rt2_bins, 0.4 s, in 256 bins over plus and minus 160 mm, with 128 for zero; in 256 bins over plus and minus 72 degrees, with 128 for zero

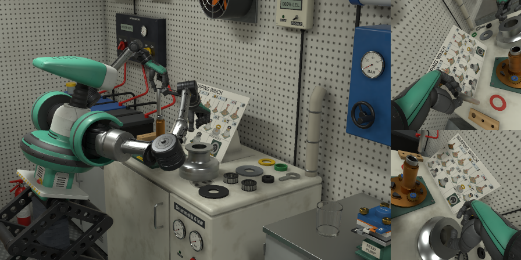R 500 -227 983, 0 -1 -100, 86 50 0, 17, tips 17 24 106, 17 70 107, 6 43 74, -10 40 66, -22 39 59. L 583 184 1066, 2 3 -100, -74 68 0, 11, tips 15 -33 124, 24 -59 125, 6 -58 125, -10 -43 56, -22 -42 50. Base. Camera -666 -1875 1595, 55 78 -29, 82 -58 0

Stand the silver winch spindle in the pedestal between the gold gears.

0 128 128 128 128 128 128 209 128 128 128 128 128 128 128 128 128 128 128 128 128 128 128 95 73 168 128 128 124 255 128 128 128 128 128 128 128 128 128 128 128 128 128 128 128 128 128 128
